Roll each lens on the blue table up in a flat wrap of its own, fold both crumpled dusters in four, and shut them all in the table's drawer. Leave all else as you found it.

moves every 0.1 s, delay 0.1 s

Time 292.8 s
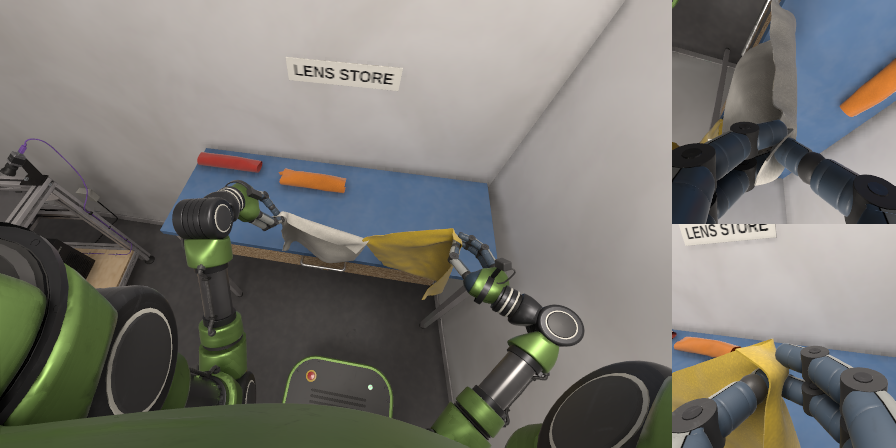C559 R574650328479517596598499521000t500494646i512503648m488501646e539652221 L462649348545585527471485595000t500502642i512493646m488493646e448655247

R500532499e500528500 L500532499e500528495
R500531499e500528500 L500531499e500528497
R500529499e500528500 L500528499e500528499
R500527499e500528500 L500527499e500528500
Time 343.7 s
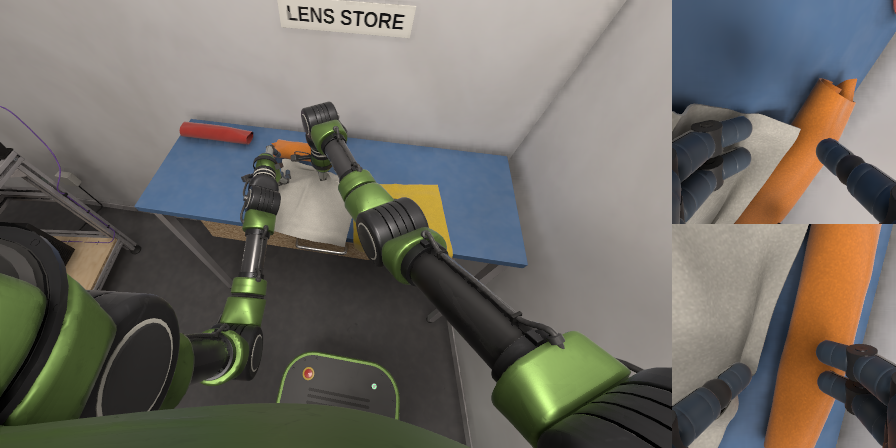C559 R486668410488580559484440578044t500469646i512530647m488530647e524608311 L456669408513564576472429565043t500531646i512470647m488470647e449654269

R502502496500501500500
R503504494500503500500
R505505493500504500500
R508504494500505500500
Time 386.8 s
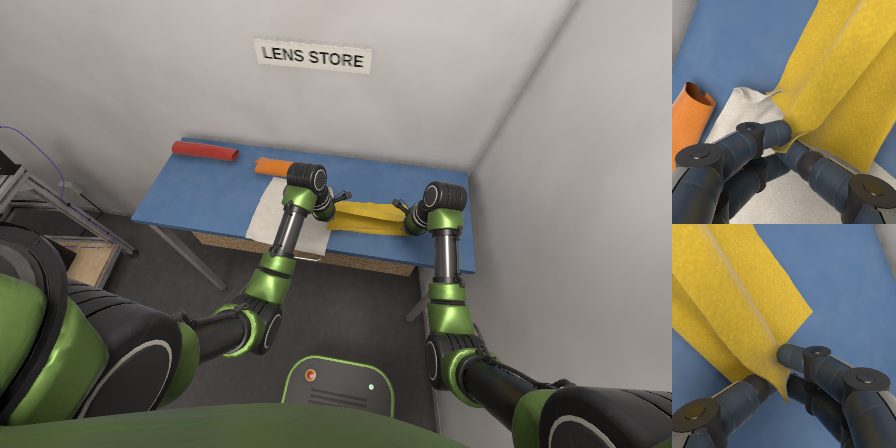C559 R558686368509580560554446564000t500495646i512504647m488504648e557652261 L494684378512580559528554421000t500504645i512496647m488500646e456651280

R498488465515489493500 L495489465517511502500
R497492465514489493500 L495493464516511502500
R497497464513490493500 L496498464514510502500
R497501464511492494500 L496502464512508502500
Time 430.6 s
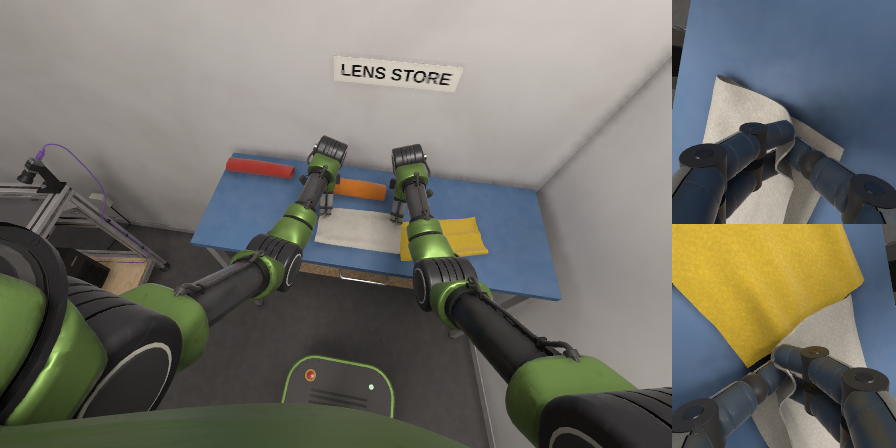C559 R550696373493590457460458419000t500494646i512502647m488503647e552633296 L491696381492589456490544589000t500506646i512498646m488496647e467635309

R508508504506500499500 L504509506504500499500
R507505501 L503506504504500500500
R505503500503500500500
hold
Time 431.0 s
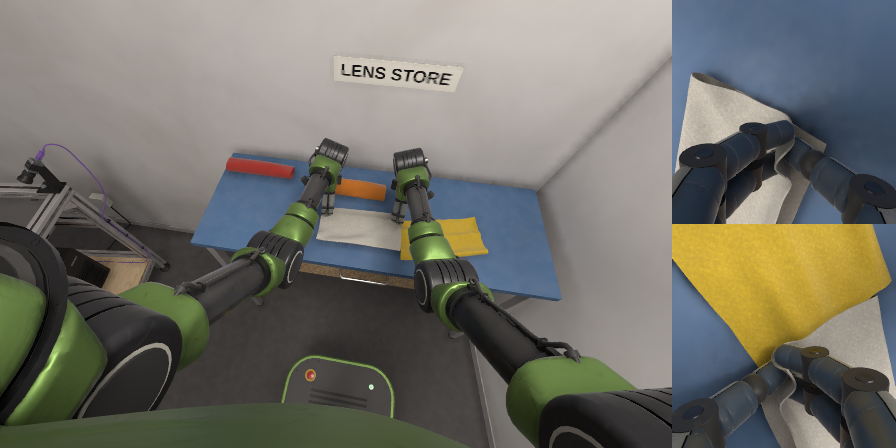C559 R552699375494592462459463417000t500494646i512502647m488503647e553634295 L492700384493591459490540591000t500506646i512498646m488496647e468634309

hold
L499500499
hold
hold
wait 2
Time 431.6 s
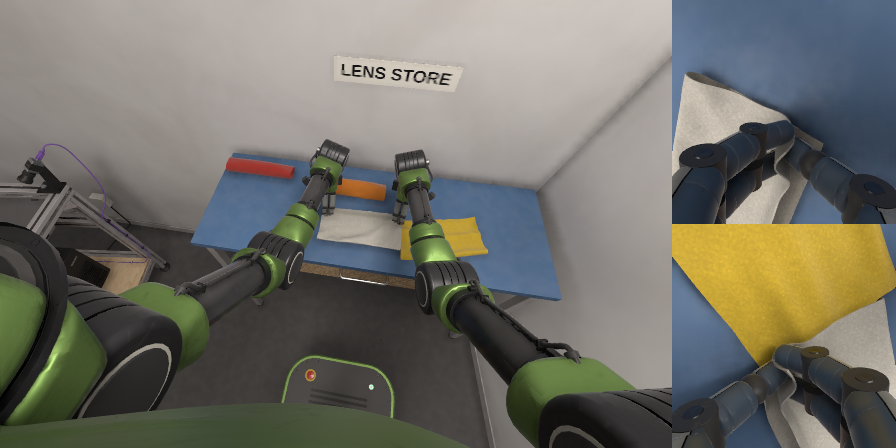C559 R553699375493593463459464416000t500494646i512502647m488503647e553634294 L492700384493591460490539592000t500506646i512498646m488496647e468634309

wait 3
R501498500502500499500i500487493 L499499500502499499500t500482491i500512494m500515493
R501498500504500499500t500513493i500491495m500490494 L498499501504499499500t500487493i500508496m500510495
R502498501506500498500t500501498i500502499m500502498 L498499501506500499500t500500498i500497499m500499498
R502498501507500498500t500498500i500504500m500504500 L498499501507500499500t500502499i500495500m500497499
R502499501508500498500t500490500i500511500m500510500 L498498502508500499500t500510500i500488500m500490500
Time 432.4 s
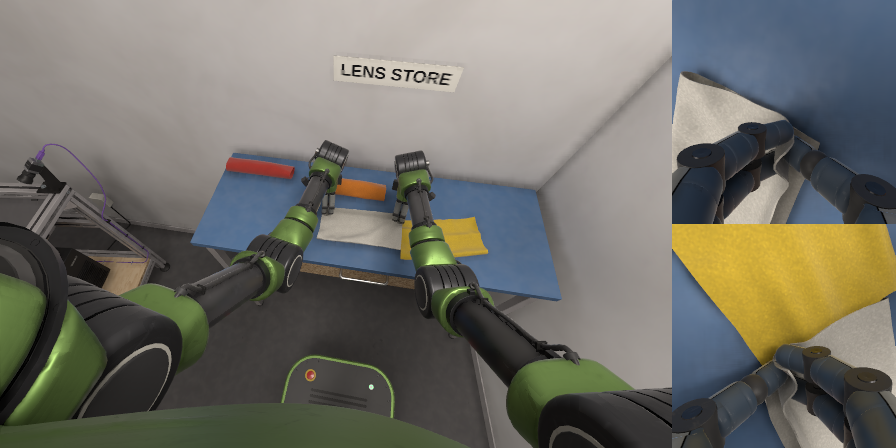C559 R553699376494594467459467415000t500494645i512504646m488505647e553635293 L492700385494593464490536593000t500506645i512496646m488494647e467636308

R501499502508500499500t500494500i500507500m500506500 L499499503508500499500t500506501i500492501m500495500
R501499502508500499500t500491500i500510500m500509500 L499499502507500499500t500509500i500490500m500491500
R501499502507500499500t500497500i500504500m500504500 L500499503507500499500t500504500i500496500m500496500
R501499502507500499500t500495500i500505500m500505500 L500499502507500498500t500505500i500495500m500495500
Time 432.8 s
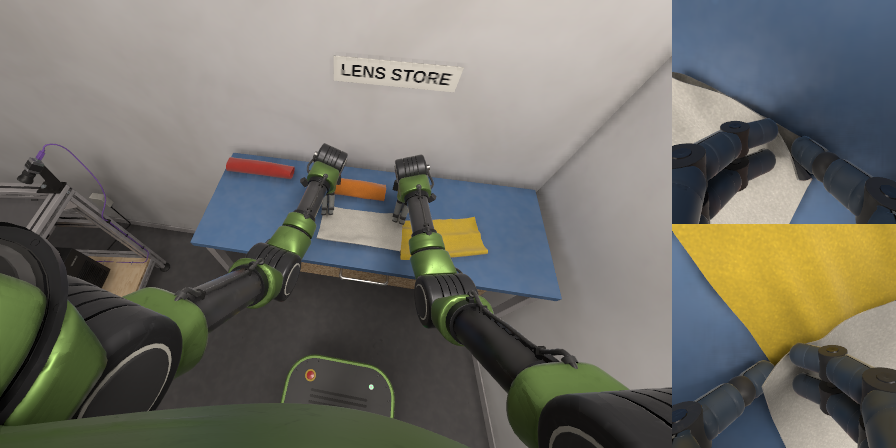C559 R554699377496597475458475413011t500485645i512514646m488514647e553638289 L492700386495596471490528595012t500515645i512486646m488486646e466638305

R501499502507500499500t500496500i500504500m500504500 L499499502508500498500t500504500i500496500m500496500
R501499502508500499500t500496500i500504500m500504500 L499499502508500498500m500496500
R502499502508500499500t500496500i500504500m500504500 L499499502508500499500t500504500i500496500m500496500
R502499501508500499500i500503500m500503500 L499499503507500499500m500497500
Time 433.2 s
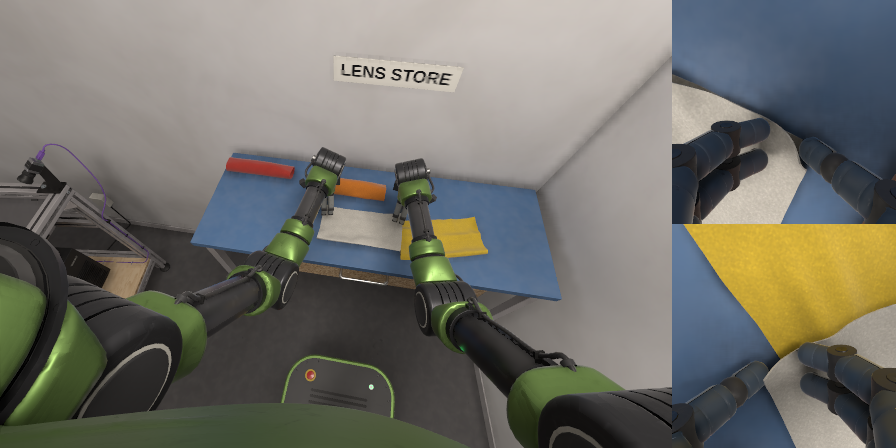C559 R554699378497598482458483411021t500480645i512518646m488518647e553640286 L492700387497598479491521597021t500520645i512482646m488482647e465641301

R502499502507500498500 L500499502507500499500
R501499501505500499500
hold
L500499500
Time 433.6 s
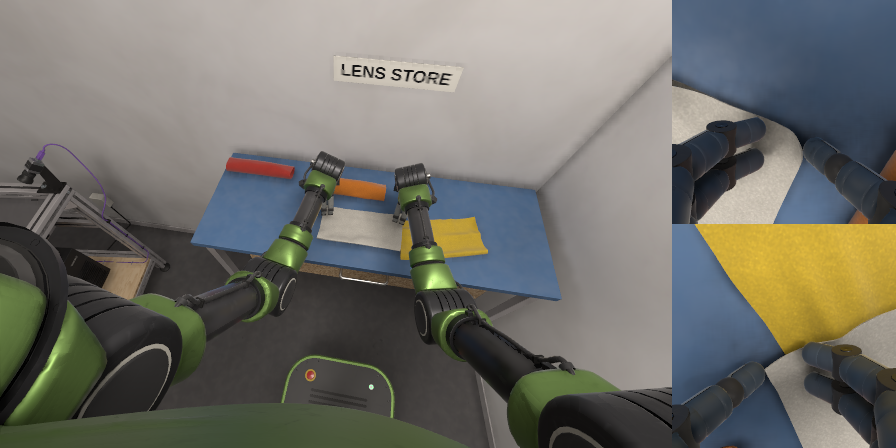C559 R555699379498599489458489410025t500478645i512521646m488521647e553642283 L492700389498599485491514599025t500522646i512479647m488479647e464643298

L499499500501500500500
hold
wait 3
L500500498
hold
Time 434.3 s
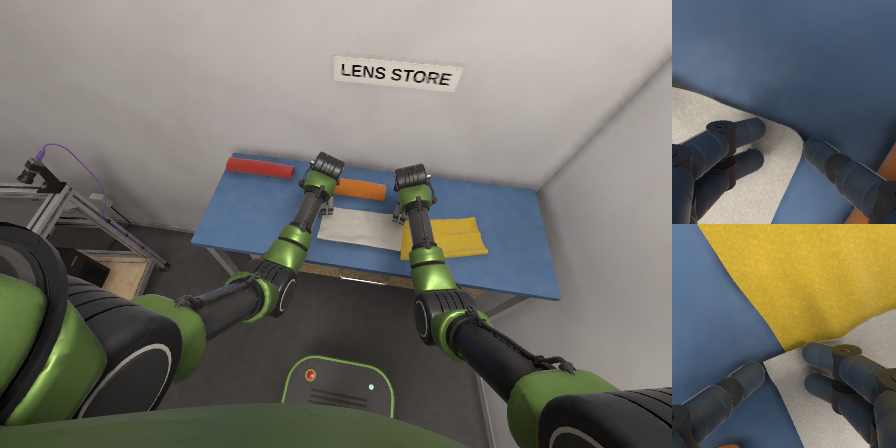C559 R555699379498599490458490410025t500478645i512521646m488521647e553643282 L492700389498599487491513599026t500522646i512479647m488479647e464643298

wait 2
R500495498502500499500t500499500i500501500m500501500 L500495499502500500500i500499500m500499500
R500491498503500499500t500498500i500502500m500502500 L499490498503500499500t500502500i500498500m500498500
R500485498506500499500 L499484498506500499500
R500479498508500499500t500498500i500502500m500502500 L499479497508500498500t500502500i500498500m500498500
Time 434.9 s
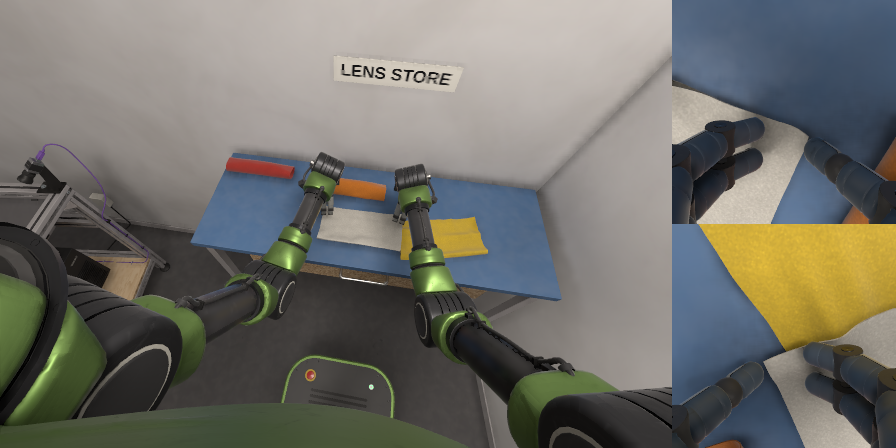C559 R555697379499600492458492410028t500477646i512522646m488522647e553643281 L491698388498599489491511599028t500523646i512478647m488478647e463644296

R500476497509500498500 L500476498510500498500
R500475498509500498500 L500476498511500498500t500501500
R500479498508500498500t500499500i500501500m500501500 L500479498509500499500i500499500m500499500
R499484499506500499500 L500484498507500499500
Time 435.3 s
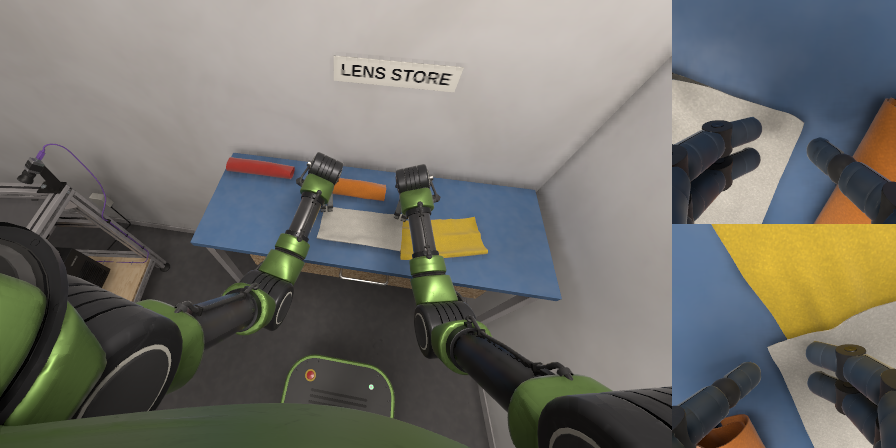C559 R555691379500600501458501409030t500476646i512523647m488523647e553645277 L492692389500600499491501600031t500524646i512477647m488477647e462646292

R499490499
R500495499502500500500 L500495499
L500498499501500500500
hold
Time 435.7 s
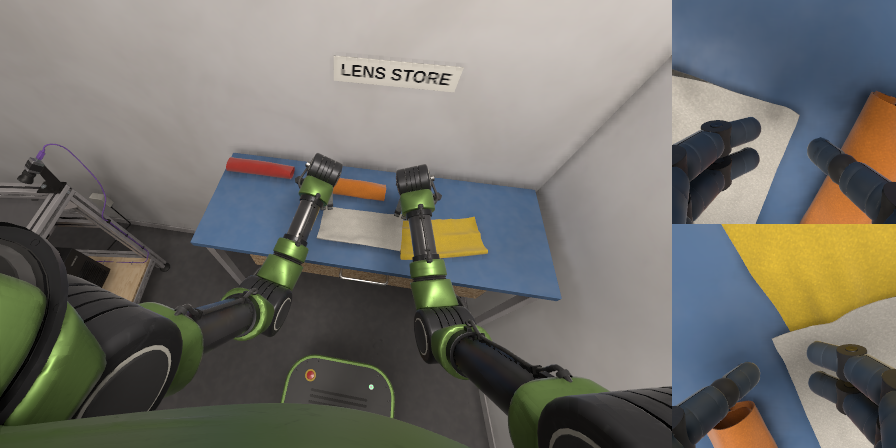C559 R555688379501600505458505409032t500475646i512524647m488524647e553646275 L492689389501600503491497600031t500525646i512476647m488476647e461647290

L500499499
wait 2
L499497496502497499500
L499495493504494497500t500501500m500499500
L499492487507489494500
L500489483510485492500i500499500
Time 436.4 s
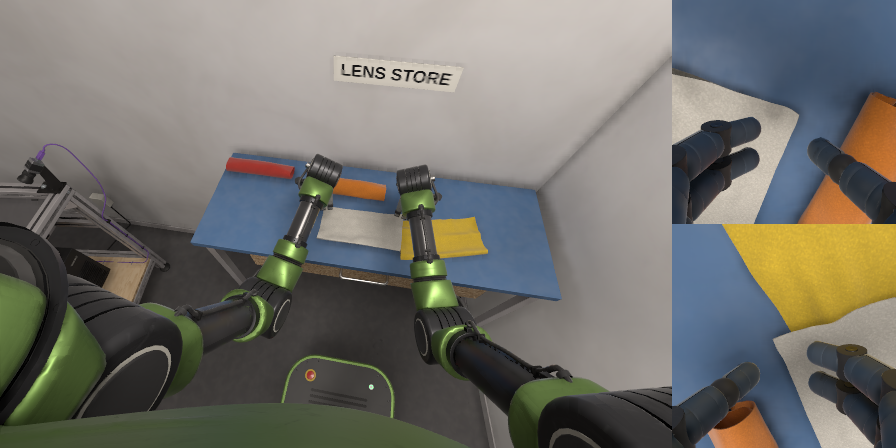C559 R555688379501600505458505409032t500475646i512524647m488524647e553647275 L491689388501600505489495599032t500525646i512476647m488476647e461648288

L500488480511482491500
L500488479512481490500t500501500
L500489479512480490500
L500490478512480490500i500499500m500499500
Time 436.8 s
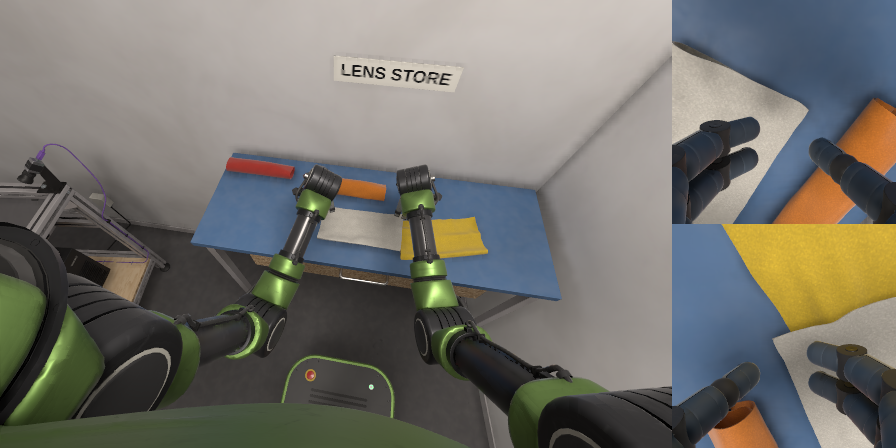C559 R555688379501600505458505409032t500475646i512524647m488524647e553647275 L492685383509598517471487595033t500526646i512475647m488475647e458651280

L501491478512480490500
L501492477512481490500
L502493477513481490500
L502495477513481490500t500501500i500499500m500499500
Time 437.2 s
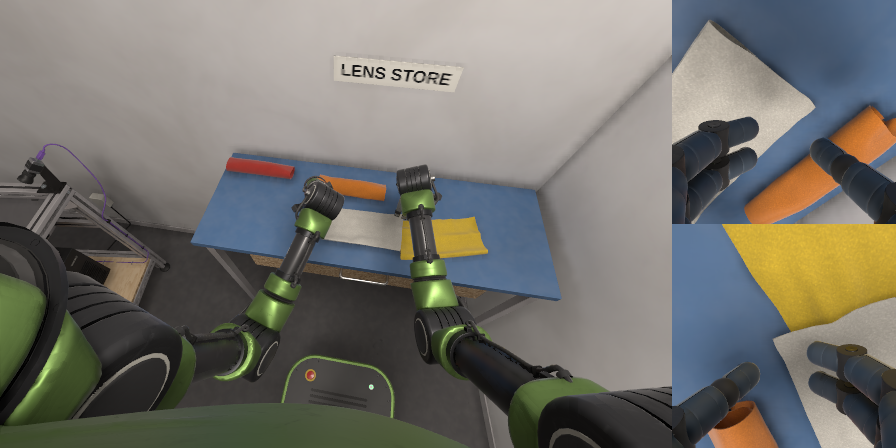C559 R555688379501600505458505409032t500475646i512524647m488524647e553647275 L492683377514594531450479584035t500526646i512475647m488475647e455654269

L502496477511481489500
L502498476509481488500
L502499476507482485500
L503500476505483484500t500501500i500499500m500499500
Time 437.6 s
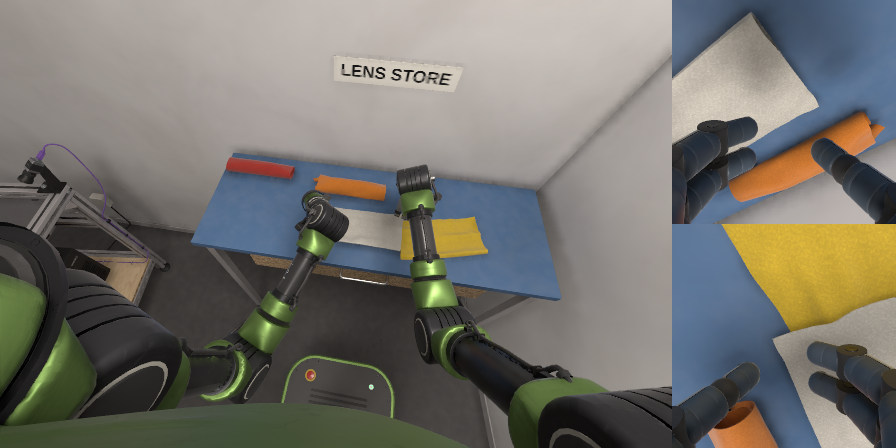C559 R555688379501600505458505409032t500475646i512524647m488524647e553647275 L493681371517587546432477569036t500527646i512474647m488474647e451655261

L504501476504483482500
L504501476503484482500
L505501475503484481500
L505501474503484481500t500501500i500499500m500499500
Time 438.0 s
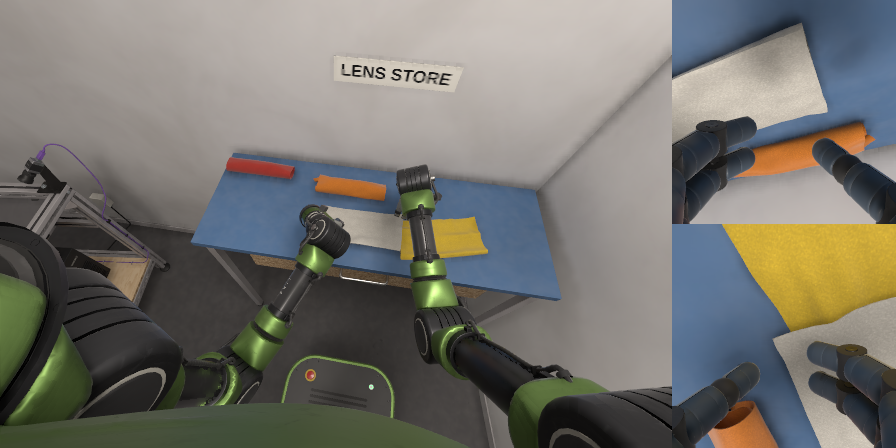C559 R555688379501600505458505409032t500475646i512524647m488524647e553647275 L494681364523581554417487554038t500528646i512473647m488473647e447655254

L506501474503483481500
L506501474503483481500
L506501474503484482500
L507502473504484482500t500501500i500499500m500499500
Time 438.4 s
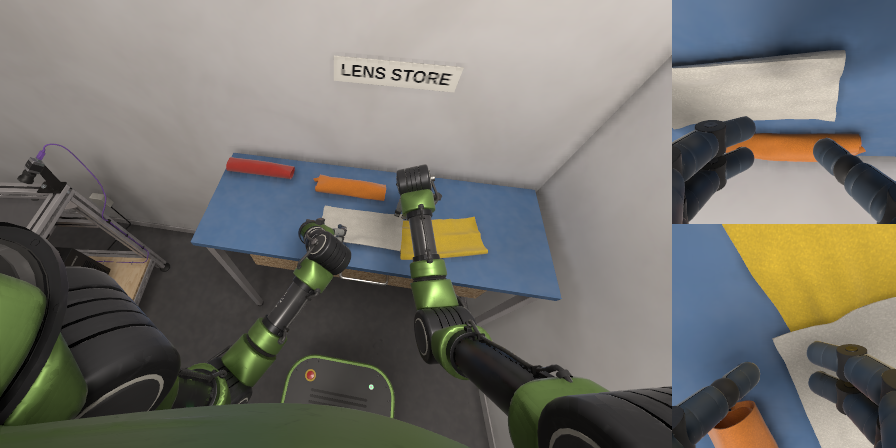C559 R555688379501600505458505409032t500475646i512524647m488524647e553647275 L496682355529573562407506536039t500529646i512472647m488472647e441655248

L507502473504484482500
L508502473504484481500
L508502473503484481500
L508502473503484481500t500501500i500499500m500499500
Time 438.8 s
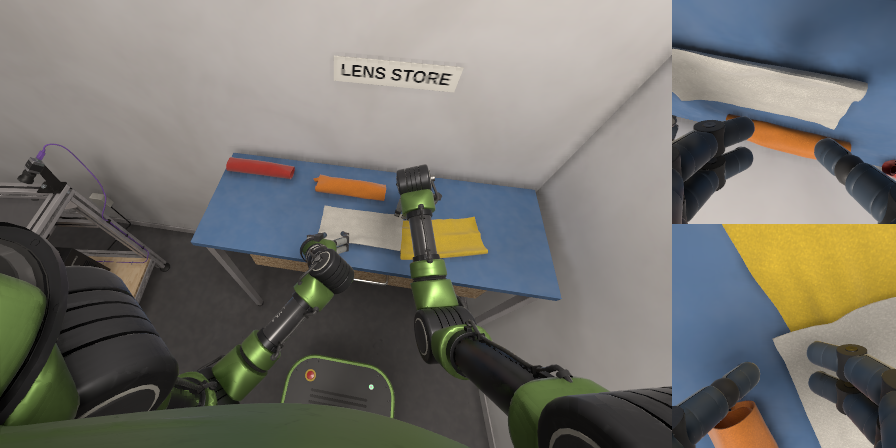C559 R555688379501600505458505409032t500475646i512524647m488524647e553646275 L498682348531565569405521523041t500530646i512472647m488472647e437654245

L507502473502485480500
L507504472501486479500i500499500m500499500
L507506470501488478500
L507509468500489478500t500501500i500499500m500499500
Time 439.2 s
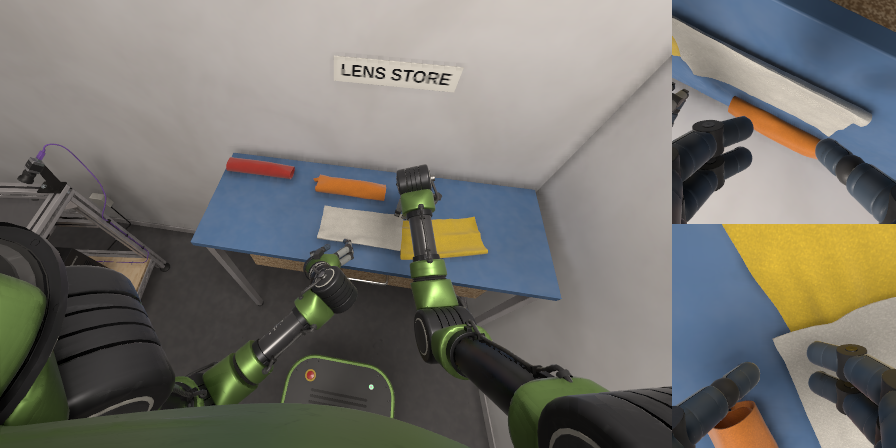C559 R555688379501600505458505409032t500475646i512524647m488524647e553646275 L500683340531557576409540508042t500530646i512471647m488471647e432653243

L507512467500490477500
L508515466500491477500i500499500m500499500
L508517466500491477500
L509520466500490477500t500501500i500499500m500499500
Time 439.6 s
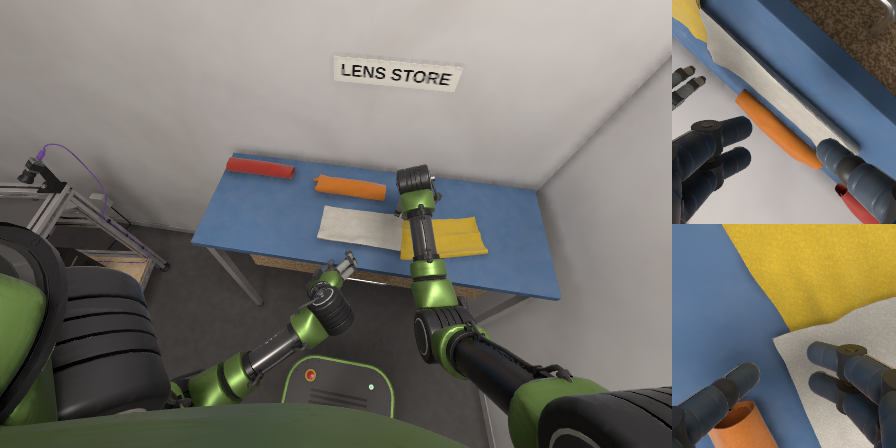C559 R555688379501600505458505409032t500475646i512524647m488524647e553646275 L503686331535548580421561498044t500531646i512470647m488470647e424651241

R500499499 L509523467500490477500
L510525469500490477500t500501500i500499500m500498500
L510527472500490477500i500499500m500499500
L511529476500490477500t500501500i500499500m500499500
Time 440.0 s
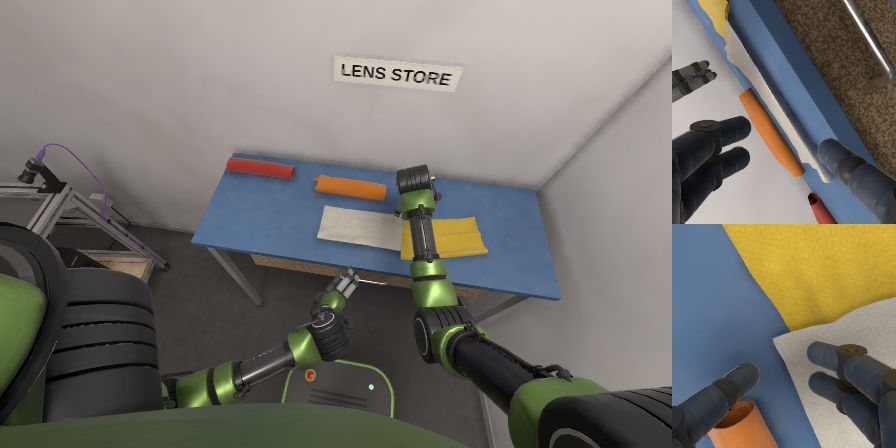C559 R555688379501600505458505409032t500475646i512524647m488524647e553646275 L506692321537539584438578491045t500532646i512469647m488469647e417649242

L513531481500490477500i500499500
L514533486500490477500t500501500i500499500m500499500
L516539491501489477500t500501500i500499500
L517546495501488478500t500501500i500499500m500499500
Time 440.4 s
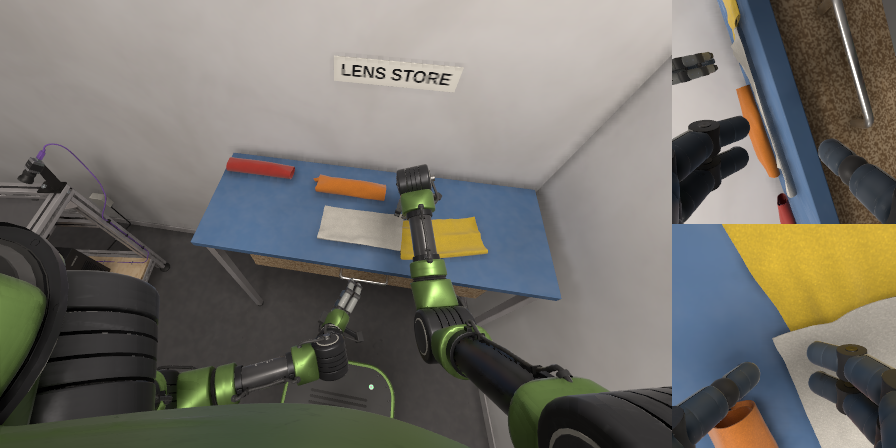C559 R555688379501600505458505409032t500475646i512524647m488524647e553646275 L510701315536530589461591485047t500533646i512469647m488469647e416649247

L519555498501487480500i500499500m500499500
L519559500501487481500
L516553502501489485500
L512541502501492488500
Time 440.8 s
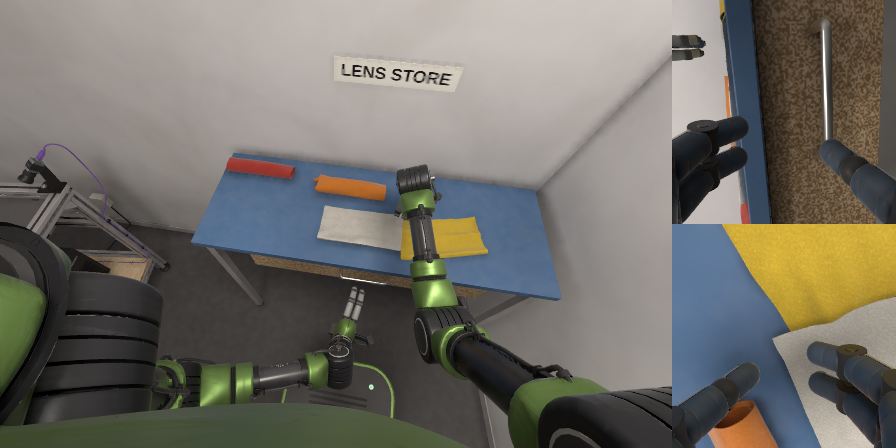C559 R555688379501600505458505409032t500475646i512524647m488524647e553646275 L515717314529521594484597483048t500533646i512468647m488468647e425652251

L507525501500495493500
hold
hold
hold
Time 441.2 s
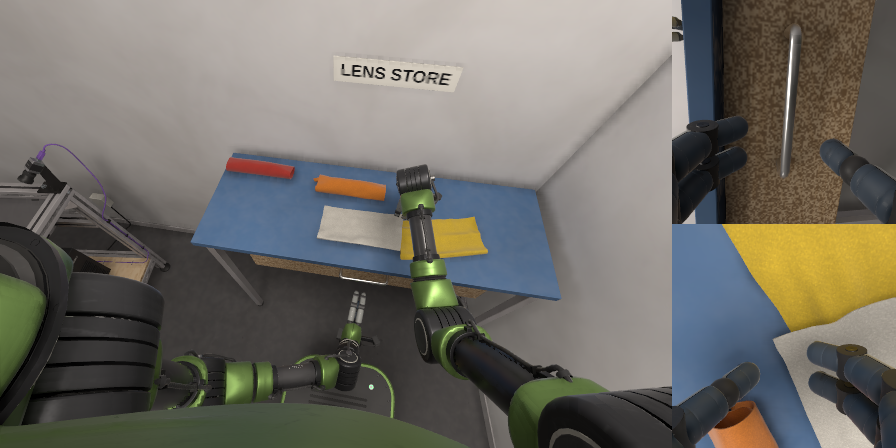C559 R555688379501600505458505409032t500475646i512524647m488524647e553646275 L518727315524517596496599484049t500533646i512468647m488468647e434654253

hold
hold
L501501503i500501500m500501500
L502502508500499500500t500497500i500503500m500503500
L504503514500498500500t500495499i500504499m500504499
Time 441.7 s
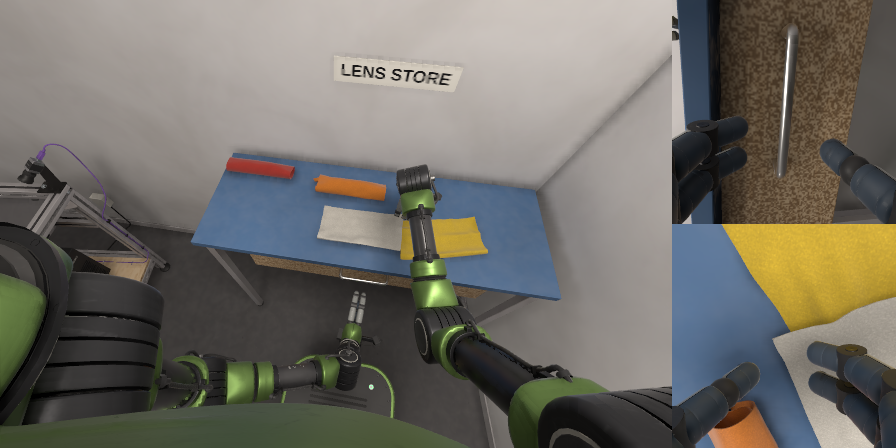C559 R555688379501600505458505409032t500475646i512524647m488524647e553646275 L518728315523517596496598483048t500533646i512468647m488468647e434654253

L505503519500497500500t500496500i500504500m500503500
L506504521500497500500t500496499i500503499m500503499
L506504523500497500500t500492498i500506499m500507499
L506504523500497500500t500499500i500501500m500501500
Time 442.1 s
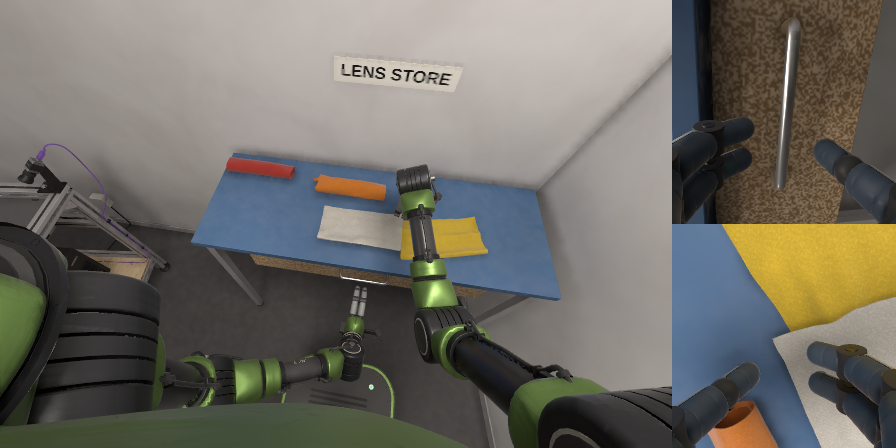C559 R555688379501600505458505409032t500475646i512524647m488524647e553646275 L520729321521517596496598483039t500528645i512472646m488472646e438655253

L506504524500497500500t500495500i500504500m500503500
L505504524t500499501i500502501m500502501
L505503524500498500500t500499500i500501500m500501500
L504502520t500494498i500505499m500506499
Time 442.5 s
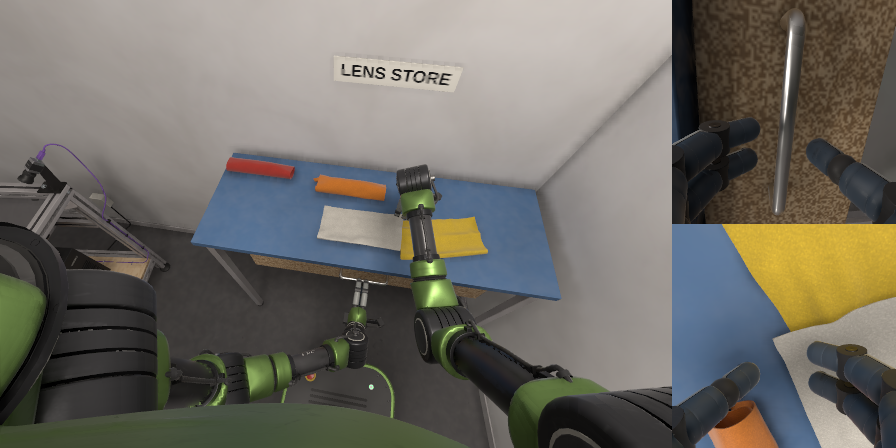C559 R555688379501600505458505409032t500475646i512524647m488524647e553646275 L521730329518517597497599483031t500524645i512476646m488475646e444655254

L503501514500499500500t500500501i500501500m500501500
L502501508t500494499i500505499m500505499
L501500504t500501501i500501501m500501501
Lt500496499i500503500m500503500
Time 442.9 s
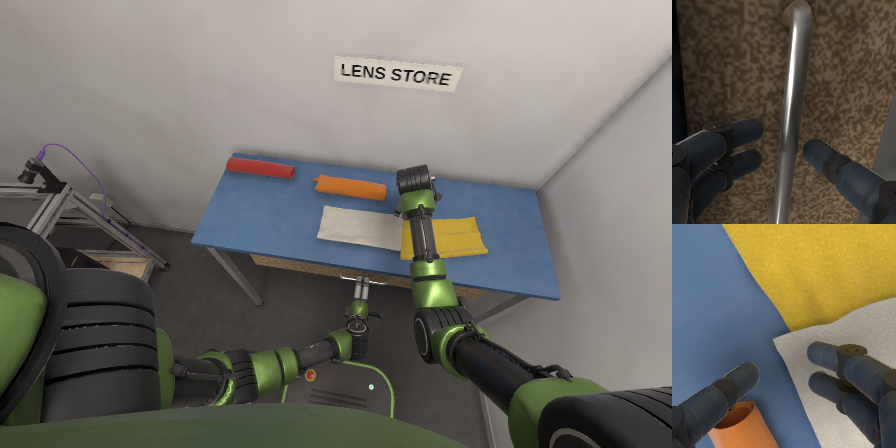C559 R555688379501600505458505409032t500475646i512524647m488524647e553647275 L522731333517517597497599483024t500520645i512479646m488479646e447655255

Lt500502501i500500501m500500501
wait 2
Lt500497500i500504500m500504500
Lt500495500i500505500m500505500
Li500505500m500505500
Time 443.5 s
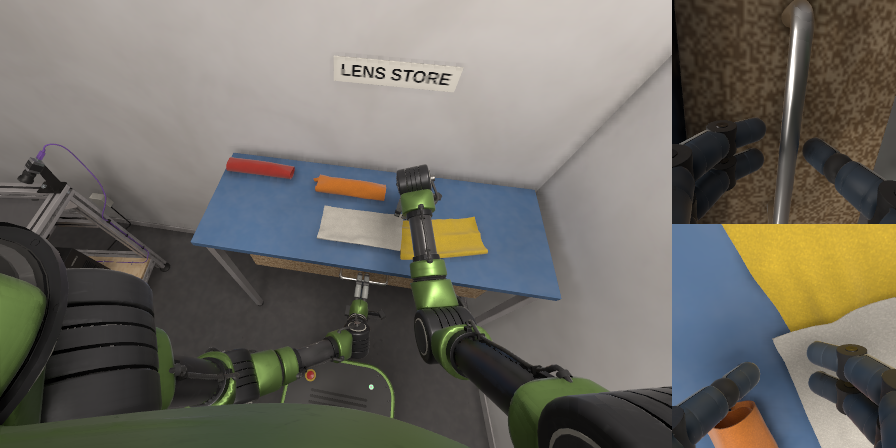C559 R555688379501600505458505409032t500475646i512524647m488524647e553647275 L522731334517517597497598483024t500521645i512480647m488480647e448655255

Lt500496500i500505500m500505500
Lt500495500i500505500m500505500
Li500505500m500505500
Lt500501500i500505500m500505500
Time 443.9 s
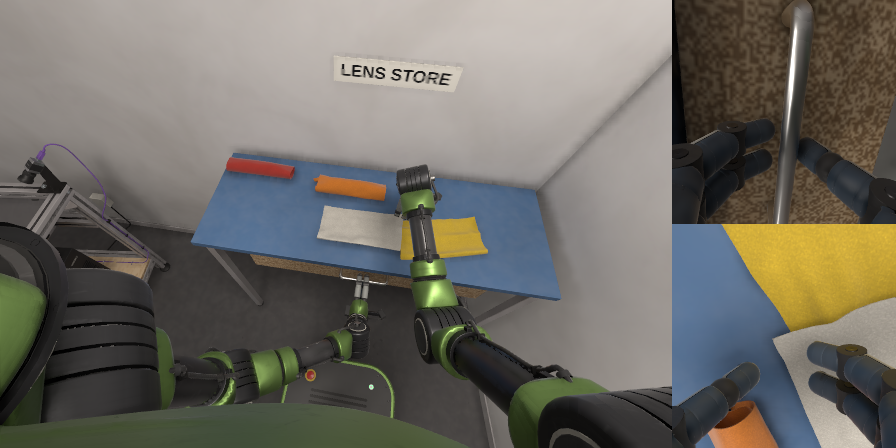C559 R555688379501600505458505409032t500475646i512524647m488524647e553647275 L522731334517517597497598483012t500515645i512486647m488486647e448655255

Lt500501500i500506500m500505500
Li500506500m500506500
Li500506500m500506500
Lt500494498i500504498m500504498
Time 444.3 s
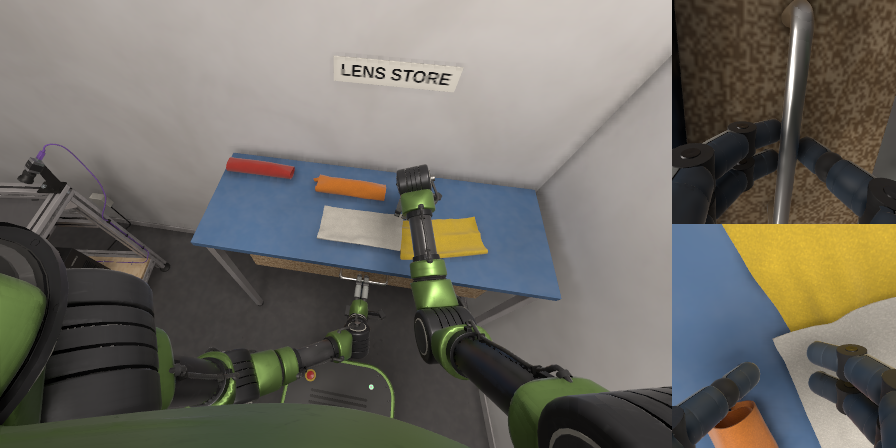C559 R555688379501600505458505409032t500475646i512524647m488524647e553646275 L522731334517517597497598483007t500516646i512492647m488492647e448655255

Lt500488495i500508496m500507496
Lt500483493i500511494m500510494
Lt500485493i500511494
Lt500486494i500511495m500511495
